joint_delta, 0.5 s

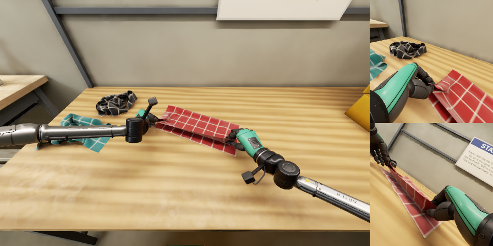R joints 14 68 -39 122 -40 -23 102, 508 -183 850, 60 29 -75, 71 23 66, 0, tips 13 40 125, 19 53 126, 3 51 126, -12 47 122, -28 49 109. L joints 94 46 -111 106 14 -60 155, 620 132 866, 54 -45 -71, -70 -71 -8, 0, tips 10 -47 121, 17 -55 126, 3 -54 126, -13 -47 121, -28 -49 109. Torso joints 227. Base. Head 0 35. Camera 151 0 1282, 73 0 -68, 0 -100 0

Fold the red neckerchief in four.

R503507500506510498497504t502499499i502502499m501505499r500508500l501508500 L499506499507496498501512t505514504i505496499m501496500r500490500l500489501 B500500500
